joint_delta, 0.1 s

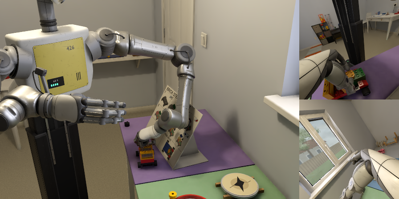R joints 34 48 -9 111 -112 41 -109, 635 -120 555, 22 94 -25, 97 -18 17, 104, tips 9 -10 133, 25 112 135, 7 113 135, -11 113 131. L joints 48 67 -100 100 -65 57 84, 274 294 81, -31 18 -93, 56 83 -2, 13, tips 16 -30 122, 18 -70 124, 7 -48 72, -11 -45 64. Torso joints 828. Base. Camera 1247 -518 879, -69 60 -40, 67 74 -4

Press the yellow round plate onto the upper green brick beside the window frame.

R500500500500500500500500 L499499500498499499499487t500494498i500505498m500500498r500500499 B500500500
